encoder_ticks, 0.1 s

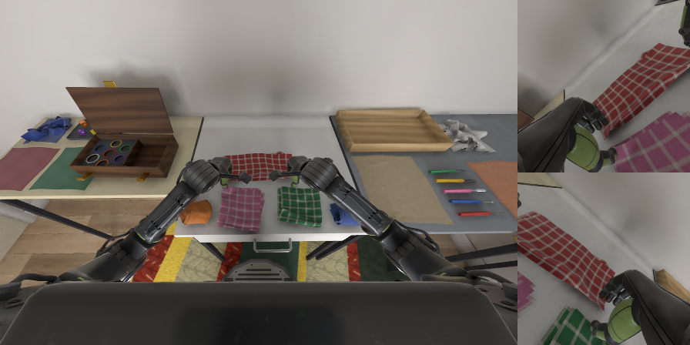R joints 24 30 -43 123 11 -89 48, 439 -123 831, 4 0 -100, 100 6 4, 39, tips 15 20 124, 21 74 125, 4 75 125, -13 75 122, -28 77 109. L joints 20 24 -38 124 7 -91 41, 434 114 832, 5 1 -100, -100 7 -5, 39, tips 15 -20 124, 21 -74 126, 4 -74 125, -13 -75 122, -28 -77 109. Torso joints 401. Base. Head 0 55. Camera 93 0 1363, 57 0 -82, 0 -100 0
2324,2390,1559,3445,2176,1032,2589,39,15,20,124,21,74,125,4,75,125,-13,75,122,-28,77,109,2272,2327,1611,3455,2122,1010,2518,39,15,-20,124,21,-74,126,4,-74,125,-13,-75,122,-28,-77,109,401,0,0,2048,2047,2674

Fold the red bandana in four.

2351,2400,1567,3424,2237,1063,2535,40,15,19,124,21,74,125,4,75,125,-13,75,122,-27,77,109,2284,2343,1613,3459,2164,1033,2476,40,15,-19,124,21,-74,126,4,-74,125,-13,-75,122,-28,-77,109,401,0,0,2048,2045,2674
